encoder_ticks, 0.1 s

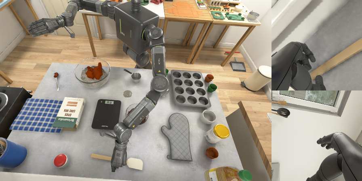R joints 88 68 -85 121 -8 -37 38, 566 -240 372, 95 -24 -22, 32 80 51, 96, tips 15 -12 123, 21 106 124, 4 106 125, -13 107 122, -28 104 102. L joints 69 50 -79 46 57 -47 47, 604 560 13, 0 0 -100, -78 -62 0, 21, tips 17 -22 107, 17 -72 107, 6 -44 75, -10 -40 66, -21 -39 60. Torso joints 382. Base. Camera 628 693 865, -41 -41 -82, -75 66 4
3046,2819,1083,3430,1958,1631,2480,96,15,-12,123,21,106,124,4,106,125,-13,107,122,-28,104,102,2828,2619,1144,2571,2701,1510,2584,21,17,-22,107,17,-72,107,6,-44,75,-10,-40,66,-21,-39,60,382,0,0,2048

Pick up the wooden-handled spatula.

3046,2819,1083,3431,1958,1631,2480,96,15,-12,123,21,106,124,4,106,125,-13,107,122,-28,104,102,2811,2606,1146,2550,2698,1530,2585,21,17,-21,106,17,-73,108,6,-44,75,-10,-40,65,-21,-39,60,382,0,0,2048
